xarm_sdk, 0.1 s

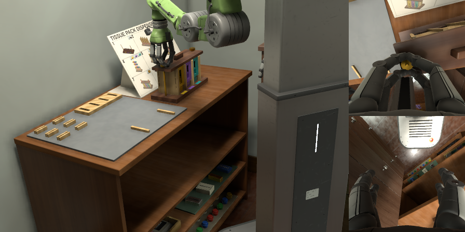R 260 -144 126, 0 0 -100, 0 100 0, 126, tips 18 -74 147, 18 74 147, -18 74 147, -18 -74 147. L 495 258 166, 0 0 -100, 43 -90 0, 0, tips 19 3 145, 18 -5 146, -18 -2 144, -18 7 146. Base. Camera -1103 723 672, 87 -27 -41, -32 -94 -7
right.set_servo_cartesian([260.3, -143.7, 126.2, -179.9, 0.0, 179.8])
right.set_gripper_position(850)
right.move_thumb(18.4, -73.8, 146.7)
right.move_index(18.4, 73.7, 146.7)
right.move_middle(-18.4, 73.7, 146.7)
right.move_ring(-18.4, -73.7, 146.7)
left.set_servo_cartesian([494.7, 257.9, 166.3, -179.8, 0.1, 25.5])
left.set_gripper_position(0)
left.move_thumb(18.9, 3.5, 145.1)
left.move_index(18.4, -5.2, 146.1)
left.move_middle(-18.4, -1.9, 144.3)
left.move_ring(-18.4, 6.7, 145.9)
base.move(0.0, 0.0, 0.0)

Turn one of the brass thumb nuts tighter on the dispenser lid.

right.set_servo_cartesian([260.5, -143.4, 126.2, -180.0, 0.0, 179.8])
left.set_servo_cartesian([494.7, 258.9, 166.5, -180.1, 0.0, -2.5])
left.move_thumb(18.6, -2.3, 142.1)
left.move_index(18.4, 8.2, 139.7)
left.move_middle(-18.4, 5.9, 140.4)
left.move_ring(-18.4, -5.7, 140.2)
base.move(0.2, -0.1, 0.0)
